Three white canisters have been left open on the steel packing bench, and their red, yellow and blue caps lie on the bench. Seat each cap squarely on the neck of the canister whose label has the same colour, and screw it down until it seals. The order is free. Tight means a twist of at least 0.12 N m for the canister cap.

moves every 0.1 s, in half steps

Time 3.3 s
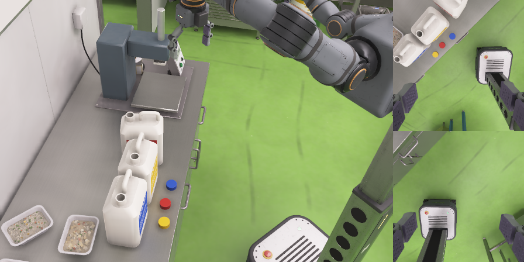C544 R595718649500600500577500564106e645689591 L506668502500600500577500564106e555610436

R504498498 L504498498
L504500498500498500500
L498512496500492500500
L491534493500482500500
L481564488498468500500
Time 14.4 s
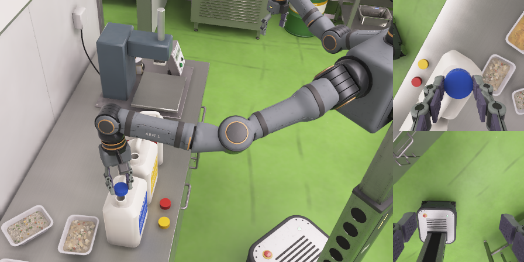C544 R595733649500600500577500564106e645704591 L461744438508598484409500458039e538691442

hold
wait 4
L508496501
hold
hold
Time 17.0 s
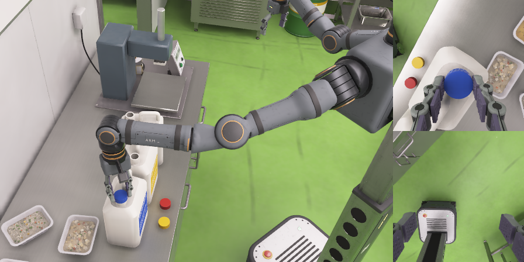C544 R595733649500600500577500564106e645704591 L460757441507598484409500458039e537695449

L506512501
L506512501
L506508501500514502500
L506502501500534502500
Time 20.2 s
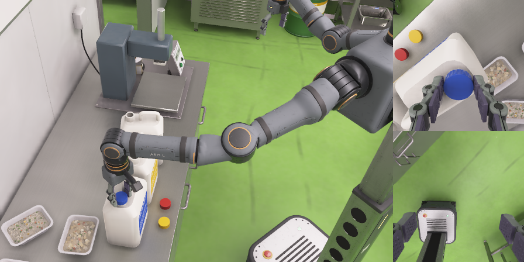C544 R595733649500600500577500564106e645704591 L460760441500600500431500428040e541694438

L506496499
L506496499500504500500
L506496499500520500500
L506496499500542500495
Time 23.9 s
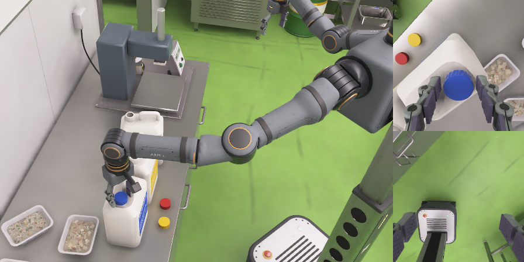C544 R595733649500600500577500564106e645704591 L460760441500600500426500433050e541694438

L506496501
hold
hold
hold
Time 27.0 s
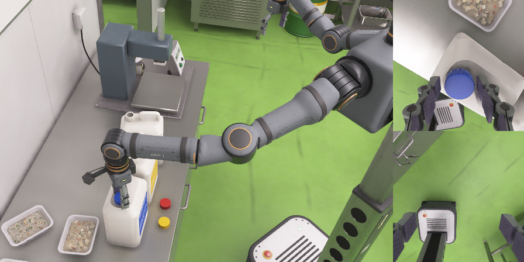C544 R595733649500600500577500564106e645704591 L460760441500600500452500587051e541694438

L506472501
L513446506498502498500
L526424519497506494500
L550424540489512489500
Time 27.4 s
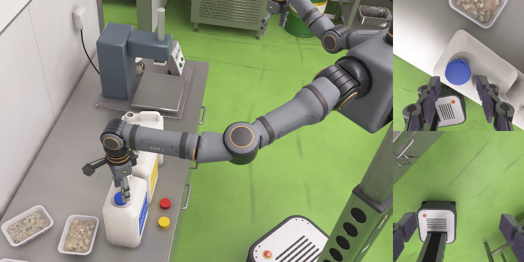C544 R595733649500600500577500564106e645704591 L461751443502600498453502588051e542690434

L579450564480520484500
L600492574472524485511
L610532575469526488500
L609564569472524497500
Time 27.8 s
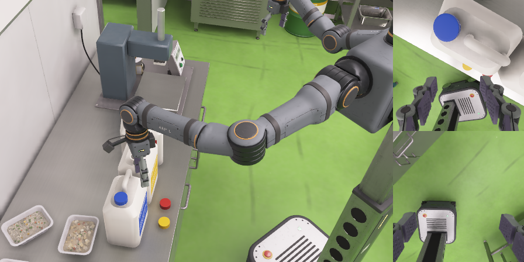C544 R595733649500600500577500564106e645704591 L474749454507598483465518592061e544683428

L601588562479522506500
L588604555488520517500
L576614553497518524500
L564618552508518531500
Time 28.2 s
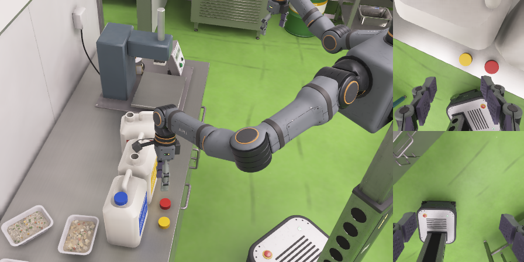C544 R595733649500600500577500564106e645704591 L491769465494596472476526594062e547686425

L554618555518516538500
L546610554523516541500
L542600553525516541500
L535582546522514537500
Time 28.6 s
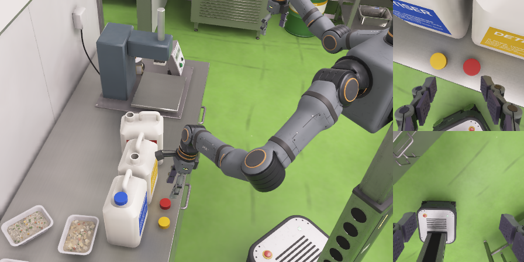C544 R595733649500600500577500564106e645704591 L498789474470594486481509598062e556700421

L530560534517510530500
L522536521512506520500
L511518509
hold
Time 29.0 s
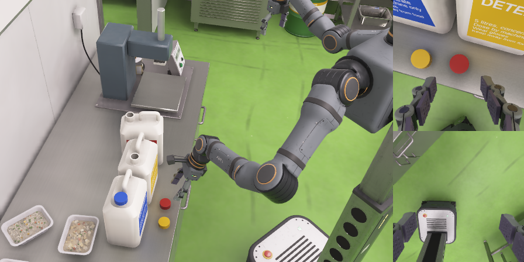C544 R596733649500600500577500564106e645704591 L501795478459591493484501599062e566710420

L502500500
hold
hold
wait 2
L500498498
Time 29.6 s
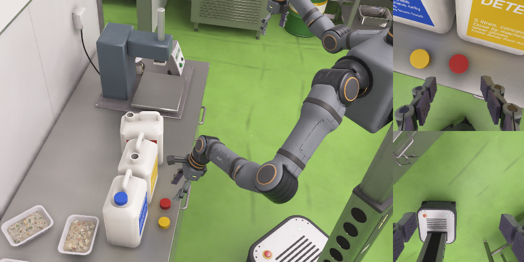C544 R595733649500600500577500564106e645704591 L501796478459591493484500599062e566710420

hold
hold
hold
L496506498500500502500
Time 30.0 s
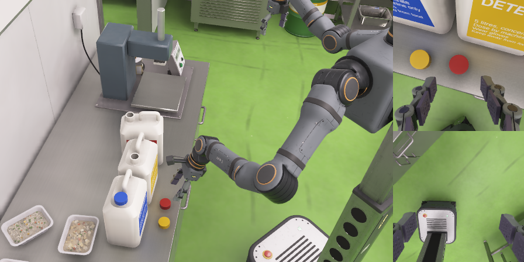C544 R595733649500600500577500564106e645704591 L501796478459591493484500599062e566710420

L488518497
L478538495500498502500
L472554497
L472562497500498502500
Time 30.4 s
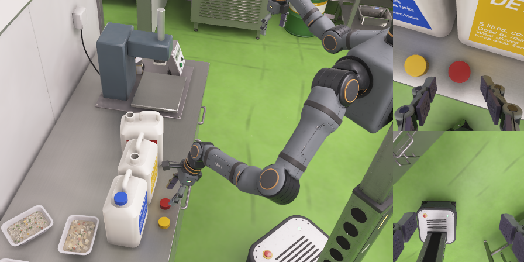C544 R595733649500600500577500564106e645704591 L497803477459591492483500599062e569717424

L474562497
L480550498
L486534498
L494518499
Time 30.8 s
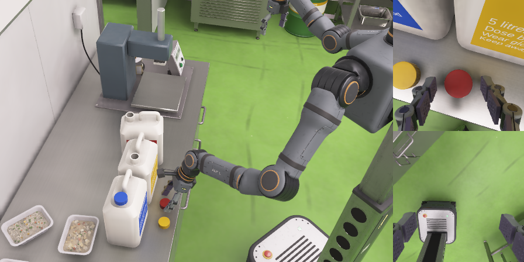C544 R595733649500600500577500564106e645704591 L493812477458591492483500598062e572726432

L498506498
hold
L502496498500500500460
L502496500500500500460
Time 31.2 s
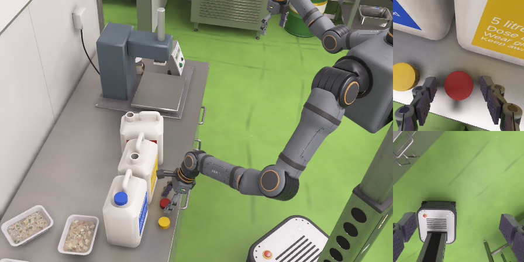C544 R595733649500600500577500564106e645704591 L493813477458590492483500598060e573726433

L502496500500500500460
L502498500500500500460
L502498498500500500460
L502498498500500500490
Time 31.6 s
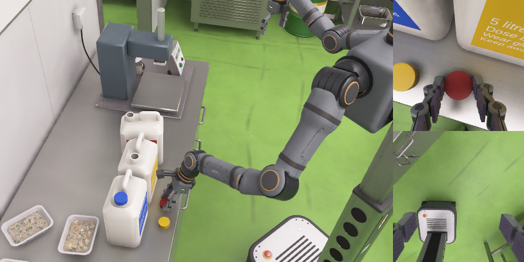C544 R595733649500600500577500564106e645704591 L493813477458591492483500599039e572726433

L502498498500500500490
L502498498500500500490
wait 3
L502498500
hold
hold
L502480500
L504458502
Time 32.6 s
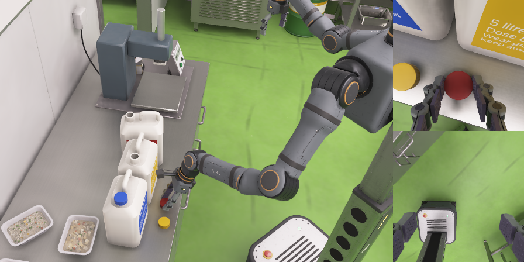C544 R595733649500600500577500564106e645704591 L493811477458591492483500598039e572726433

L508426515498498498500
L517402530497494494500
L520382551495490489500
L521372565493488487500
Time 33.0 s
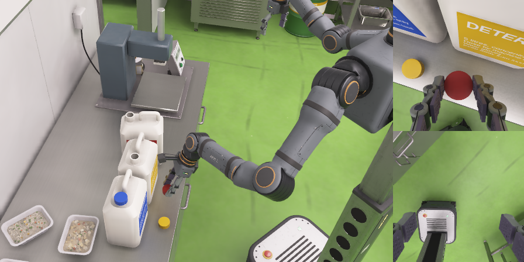C544 R595733649500600500577500564106e645704591 L495795483462592489479503598040e567719428

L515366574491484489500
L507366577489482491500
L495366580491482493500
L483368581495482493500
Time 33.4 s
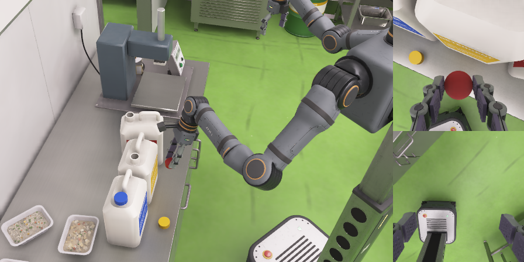C544 R595733649500600500577500564106e645704591 L495772496469593481470509595040e561721438

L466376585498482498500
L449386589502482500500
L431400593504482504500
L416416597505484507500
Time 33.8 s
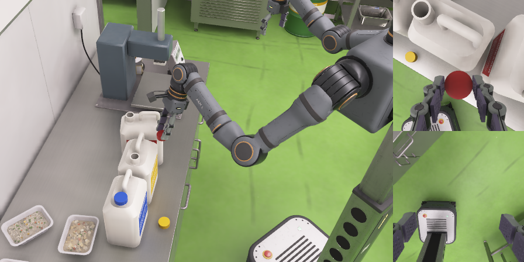C544 R595733649500600500577500564106e645704590 L485754511471593479459508591039e555725462

L404432598505486511500
L396446597505488513500
L395458590504490515500
L402468583504492517500
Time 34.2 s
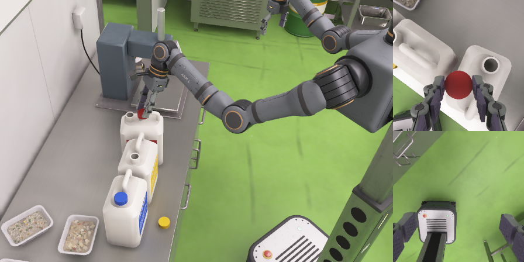C544 R595733649500600500577500564106e645704590 L467746527469592478451504587039e548716488

L423476570502496514500
L448482552503498512500
L472488529
hold
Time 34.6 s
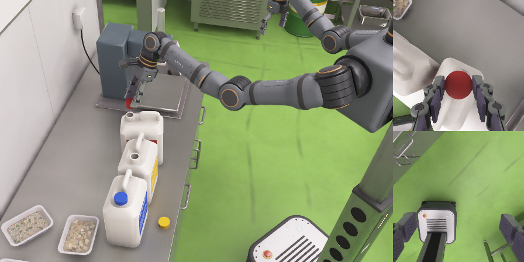C544 R595733649500600500577500564106e645705590 L458744535464591478450501586039e545703501

L500496502
hold
hold
L502506498
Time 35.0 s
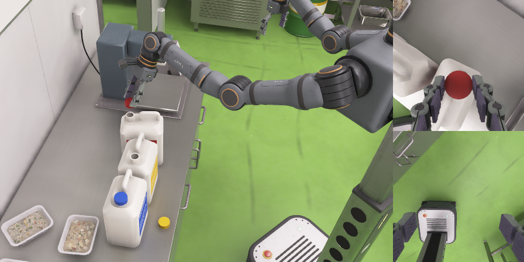C544 R595733649500600500577500564106e645704590 L457743535463590479450500587039e545703501

L500516496
L501530494
L501538494
L502536496
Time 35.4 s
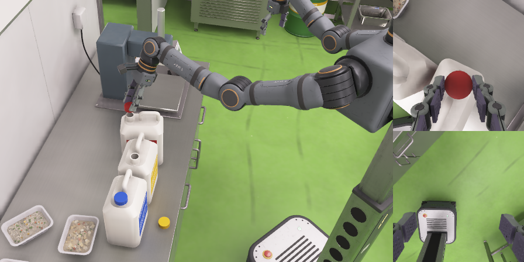C544 R595733649500600500577500564106e645704590 L456749535463590479450500586039e545704501

L502528498
L504520498
L504516498
L506514499
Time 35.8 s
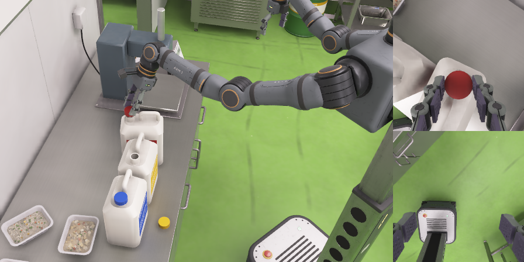C544 R595733649500600500577500564106e645704590 L456753535463590479450500587039e545704501

L504512496
L504508496
hold
hold
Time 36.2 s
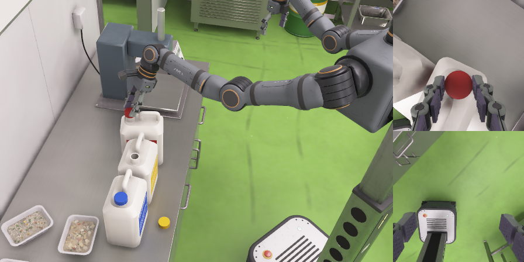C544 R596733649500600500577500564106e645704590 L456755535463590479450500587039e546704501

hold
L502500496
L500500496
L503500494
L507500495
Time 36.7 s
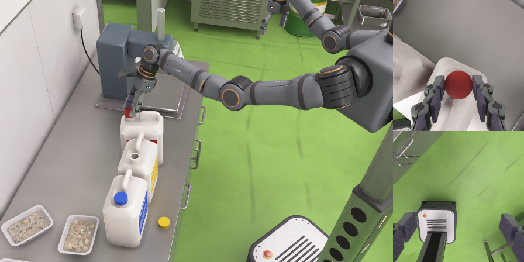C544 R596733649500600500577500564106e645704590 L456755535463590479450500587039e545704501

L508500497
L510500499
L508500503
L504500504
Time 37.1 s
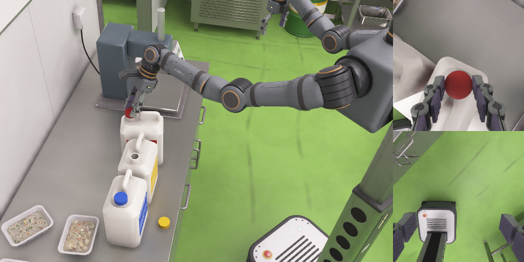C544 R595733649500600500577500564106e645704590 L457755535463590478450500587039e546705501

L500500504
L498500502
L496500500
L498500498
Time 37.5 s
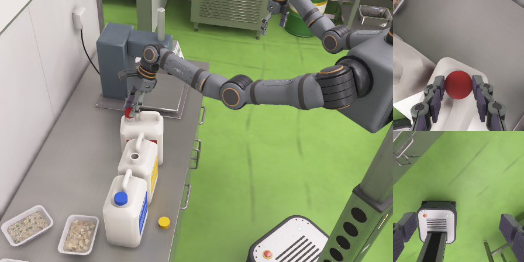C544 R596733649500600500577500564106e645704590 L456755535463590478450501586039e545703502

L502500498
L506496499
hold
hold
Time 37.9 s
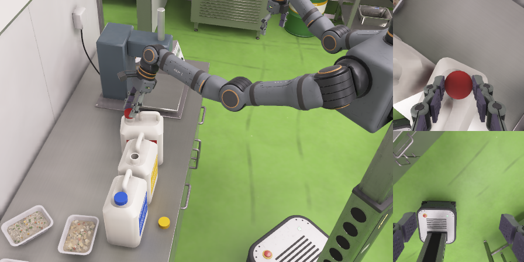C544 R595733649500600500577500564106e645704590 L456755534463590479450500587039e546704501

L506496501
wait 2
L504502500
L504508500
L504512500
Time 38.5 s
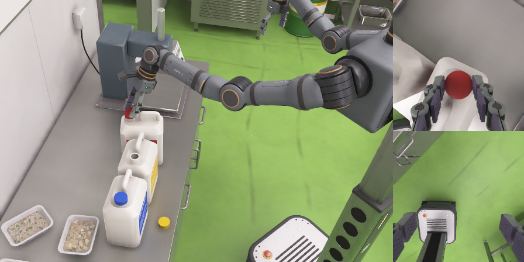C544 R595733649500600500577500564106e645704590 L456756534463590478450500586039e546704501

L504512498502504500500
L504508498502514500500
L504502498502528500500
L506500499504550500500
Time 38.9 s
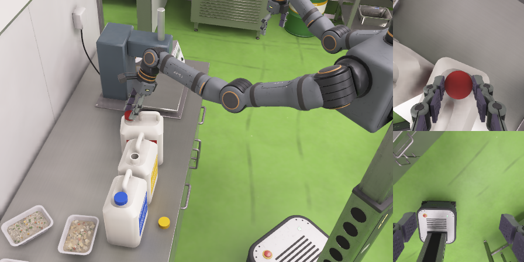C544 R595733649500600500577500564106e645704590 L456758534462590481456501590039e546706500

L504498496502568500500
L504498496502580500500
L505496495502584500500
L505496495502586500500
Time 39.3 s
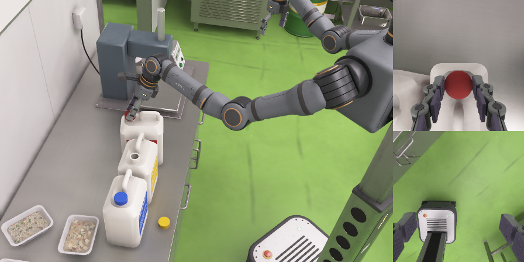C544 R595733649500600500577500564106e645704590 L456758534458591499498501600039e547715488

L504496496502586500500
L504496496502586500500
L502496496502582498500
L502496496502568498500
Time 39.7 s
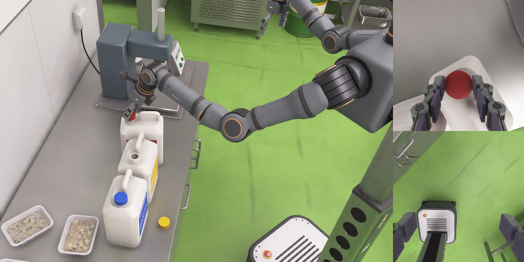C544 R595733649500600500577500564106e645704590 L456758533463591520548501588039e546716478

L502496496502552498500
L504496498502530498500
L504496498502514498512
hold
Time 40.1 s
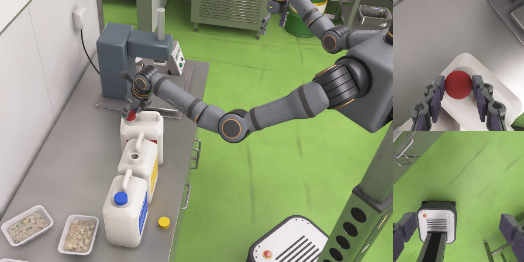C544 R595733649500600500577500564106e645704590 L456758533469591528568500574040e544714476

hold
hold
L504496498500496500500
L504498498500484500500
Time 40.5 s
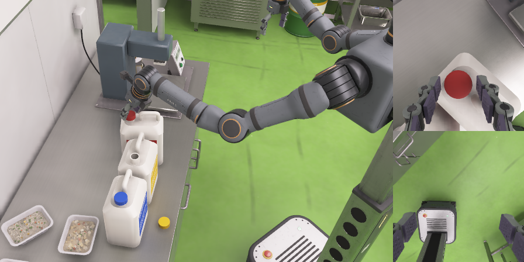C544 R595733649500600500577500564106e645704590 L456758533469591529568499574051e544714476

L504498500500466500500
L504498502500438500500
L506500503500414500500
L505500505500398500500
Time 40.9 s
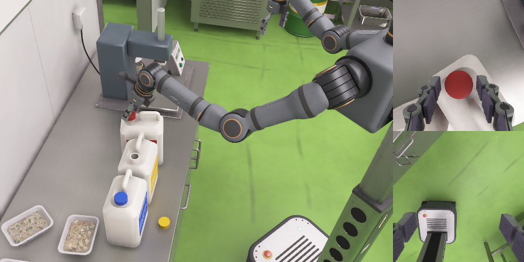C544 R595733649500600500577500564106e645704590 L456758533462591518541499591051e546716479

L505500505500392502500
L504500504498392502500
L504500504498396502500
L504496504498414502500
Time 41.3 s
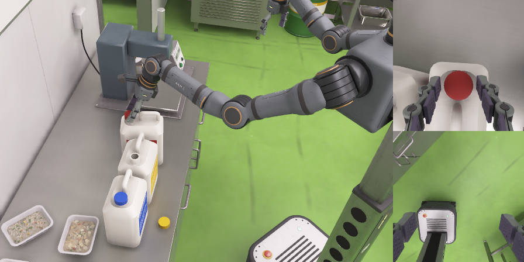C544 R595733649500600500577500564106e645704590 L456759534459591491478500598051e547712493

L506494503500434500485
L506494499500462500500
hold
hold
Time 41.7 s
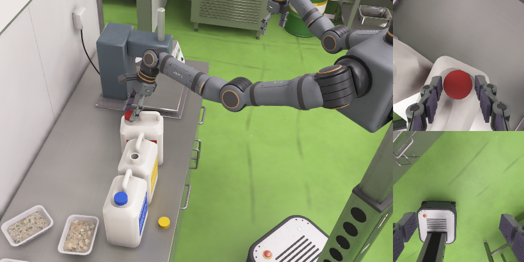C544 R595733649500600500577500564106e645705590 L456759535463591479451500587042e546704501

hold
hold
L504498500500502500500
L504498498500512500495
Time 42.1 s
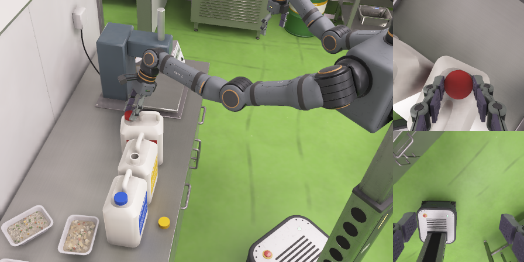C544 R595733649500600500577500564106e645704590 L456759535463591479451500587039e546704501

L504498498500528500500
L504498496500550500500
L504498496500568502500
L504498496500580502500
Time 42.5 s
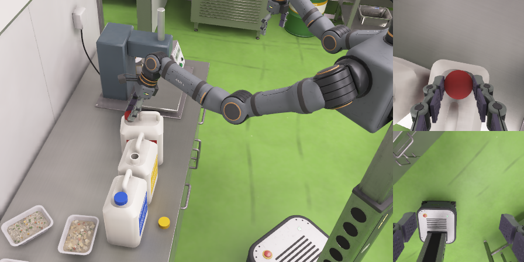C544 R595733649500600500577500564106e645704590 L456759534459591491479500598039e547712494

L502498496500584500500
L502498496500586500500
L502498496500586500500
L502498496500586500500
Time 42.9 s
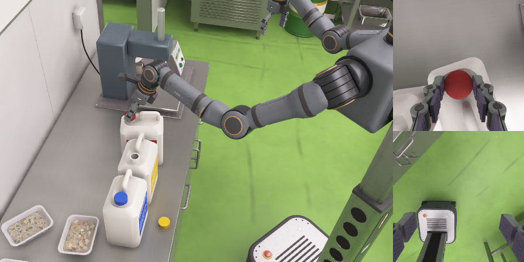C544 R595733649500600500577500564106e645704590 L456759534460591513531500595039e547716482

L502498496500582500500
L502498498500568502500
L502498498502552500500
L502498500500530500500
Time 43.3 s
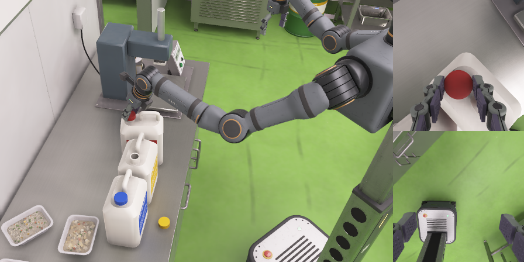C544 R595733649500600500577500564106e645704591 L456759533468591527563500578039e545715476

L504498500500514500511
hold
hold
hold
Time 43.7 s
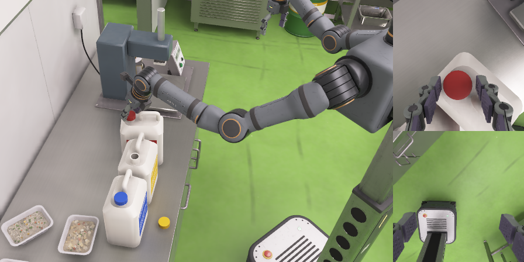C544 R595733649500600500577500564106e645704591 L456759533469591529568500573050e544714476

hold
hold
L502496498500496500500
L502496498500484500500
L504496500500466500500
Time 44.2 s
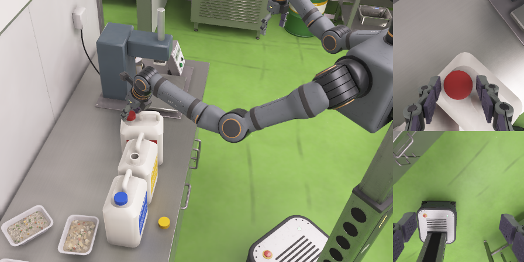C544 R595733649500600500577500564106e645704590 L456759533469591528566500575050e544714476

L506496503500438502500
L506498503500414502500
L506496503500398502500
L504496502500392500500
